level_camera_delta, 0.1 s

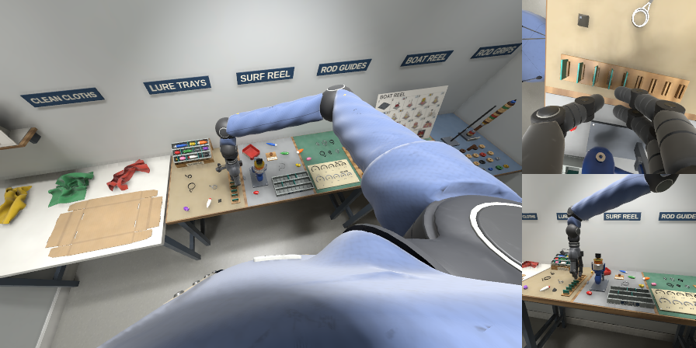R -144 850 524, 0 100 -1, -33 1 94, 13, tips 0 -18 177, 15 17 178, -15 17 179. Head -15 56. Camera 936, 0 83 55, 100 0 0

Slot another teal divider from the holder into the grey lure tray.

R477508518500512500499t500500500i500500500m500501500 E500500
